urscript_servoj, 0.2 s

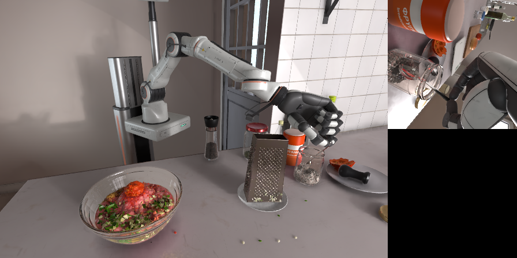R joints 10 43 71 -107 -24 31, 948 -115 146, 73 -45 -51, 44 89 -15, 0, tips 24 54 155, 26 76 157, 9 62 99, -14 58 87, -30 57 79. Torso joints 524. Camera 964 -768 408, -58 73 -35, 79 61 -3
servoj([0.1832, 0.7467, 1.2331, -1.8597, -0.4165, 0.5377])
rq_move(255)
set_thumb([0.024, 0.054, 0.155])
set_index([0.026, 0.076, 0.157])
set_middle([0.009, 0.062, 0.099])
set_ring([-0.014, 0.058, 0.087])
set_little([-0.030, 0.057, 0.079])
set_torso([0.524])

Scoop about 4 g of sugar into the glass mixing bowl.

servoj([0.1831, 0.7465, 1.2340, -1.8578, -0.4157, 0.5351])
set_thumb([0.024, 0.057, 0.152])
set_index([0.027, 0.073, 0.155])
set_middle([0.008, 0.062, 0.100])
